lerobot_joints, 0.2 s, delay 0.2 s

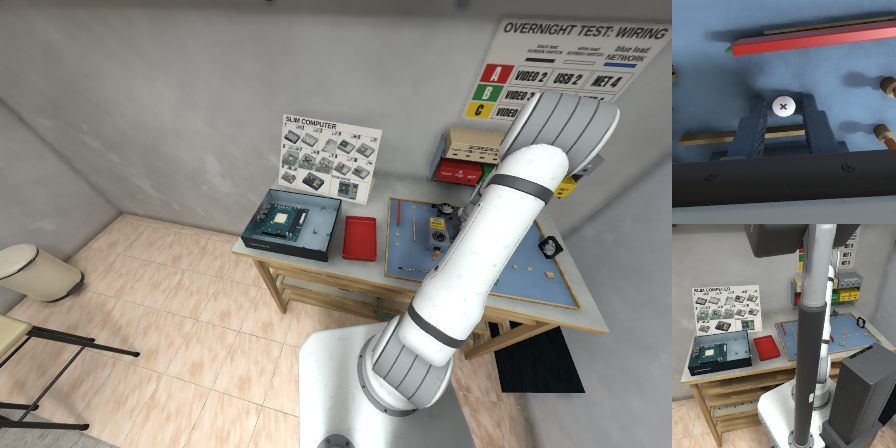R joints 44 36 110 0 34 65, 422 -350 870, 0 0 -100, -94 33 0, 29. Torso joints 505. Base. Camera 0 141 1536, 64 -8 -76, -12 -99 0
{"j1.pos": 44.0, "j2.pos": 36.3, "j3.pos": 109.8, "j4.pos": 0.1, "j5.pos": 34.2, "j6.pos": 65.4, "grip.pos": 27, "t1.pos": 505.1, "forward.pos": 0.0, "left.pos": 0.0, "turn_left.pos": 0.0}

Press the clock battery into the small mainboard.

{"j1.pos": 44.0, "j2.pos": 36.3, "j3.pos": 109.8, "j4.pos": 0.1, "j5.pos": 34.2, "j6.pos": 65.4, "grip.pos": 0, "t1.pos": 504.9, "forward.pos": 0.0, "left.pos": 0.0, "turn_left.pos": 0.0}
